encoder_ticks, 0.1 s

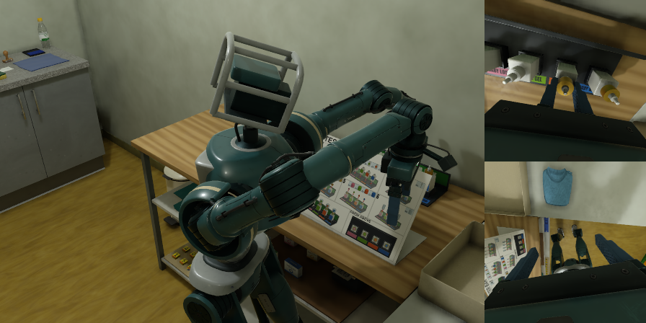R joints 134 18 -102 84 -49 98 -116, 414 -50 445, 0 0 -100, 0 -100 0, 110. L joints -65 127 -39 49 -159 -59 -1, 301 736 107, 0 0 -100, 95 -32 0, 29. Torso joints 439. Base. Camera 554 -971 1073, -43 75 -50, 88 47 -4
3575,2255,883,2999,1492,3159,723,110,1313,3488,1600,2600,237,1375,2037,29,439,0,0,2048

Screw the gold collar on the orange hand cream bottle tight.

3575,2255,883,2999,1492,3159,723,110,1307,3492,1595,2601,248,1375,1738,1,439,0,0,2048
